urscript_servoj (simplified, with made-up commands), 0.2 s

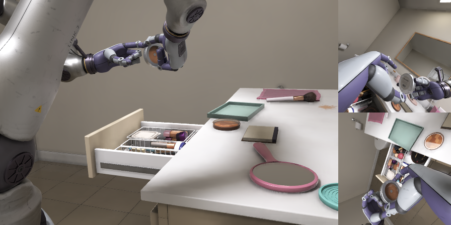R joints -15 23 93 31 35 67, 556 -38 372, 12 98 -15, 53 -19 -82, 35, tips 17 10 137, 26 91 138, 5 32 79, -11 28 71. L joints 5 35 99 106 61 -75, 561 37 373, 2 -100 -9, -95 1 -32, 48, tips 16 -3 137, 27 -99 138, 6 -36 98, -11 -31 88. Camera -147 -676 427, 74 63 -23, 64 -77 -4
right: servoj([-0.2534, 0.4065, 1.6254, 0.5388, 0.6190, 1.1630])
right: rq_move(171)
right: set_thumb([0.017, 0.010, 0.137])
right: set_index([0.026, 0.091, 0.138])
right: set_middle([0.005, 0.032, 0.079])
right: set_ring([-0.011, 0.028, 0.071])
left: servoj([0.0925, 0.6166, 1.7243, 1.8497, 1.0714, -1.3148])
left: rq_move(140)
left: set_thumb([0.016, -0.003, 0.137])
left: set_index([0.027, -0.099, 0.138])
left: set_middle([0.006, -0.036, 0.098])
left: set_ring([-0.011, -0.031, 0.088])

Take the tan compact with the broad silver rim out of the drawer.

right: servoj([-0.2523, 0.4004, 1.6448, 0.5775, 0.5620, 0.9889])
right: rq_move(207)
right: set_thumb([0.018, 0.023, 0.136])
right: set_index([0.025, 0.077, 0.137])
left: servoj([0.1178, 0.6856, 1.6977, 1.8629, 1.1701, -1.2323])
left: rq_move(139)
left: set_middle([0.005, -0.036, 0.098])
left: set_ring([-0.011, -0.031, 0.087])
